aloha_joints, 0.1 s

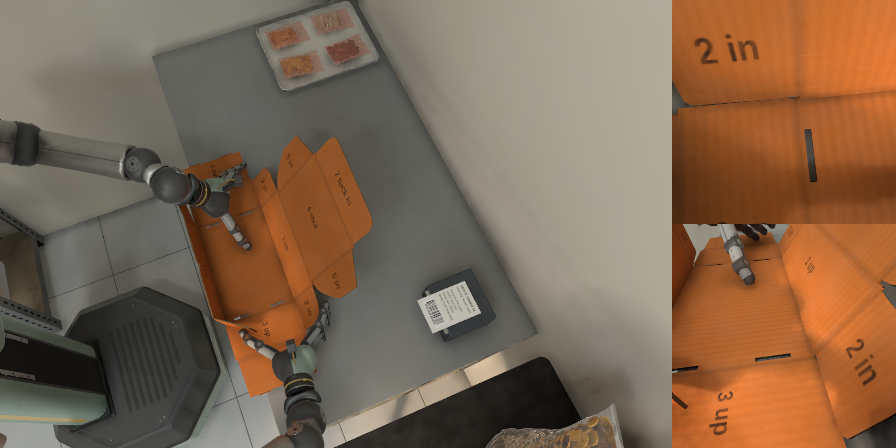R joints 34 46 -53 68 -52 40 102, 533 -172 797, 14 93 -34, 99 -14 2, 126, tips 0 -95 132, 23 91 136, 0 91 136, -23 91 136. L joints 8 26 -34 107 -23 -69 141, 539 132 766, 54 -5 -84, -19 -98 -6, 126, tips 0 103 124, 23 -102 129, 0 -102 129, -23 -102 128. Torso joints 748. Base. Camera 546 -430 1929, 14 35 -93, 92 -39 0
[0.141, 0.453, -0.587, 1.871, -0.397, -1.203, 2.470, 1.00, 0.000, 0.103, 0.124, 0.023, -0.102, 0.129, 0.000, -0.102, 0.129, -0.023, -0.102, 0.128, 0.588, 0.800, -0.930, 1.185, -0.906, 0.694, 1.782, 1.00, 0.000, -0.095, 0.132, 0.023, 0.091, 0.136, 0.000, 0.091, 0.136, -0.023, 0.091, 0.136, 0.748, 0.000, 0.000, 0.000]

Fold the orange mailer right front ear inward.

[0.179, 0.505, -0.700, 1.835, -0.312, -1.165, 2.444, 1.00, 0.000, 0.092, 0.132, 0.023, -0.102, 0.129, 0.000, -0.102, 0.129, -0.023, -0.092, 0.135, 0.576, 0.809, -0.921, 1.209, -0.898, 0.684, 1.780, 1.00, 0.000, -0.082, 0.141, 0.023, 0.080, 0.143, 0.000, 0.080, 0.143, -0.023, 0.080, 0.143, 0.747, 0.000, 0.000, 0.000]
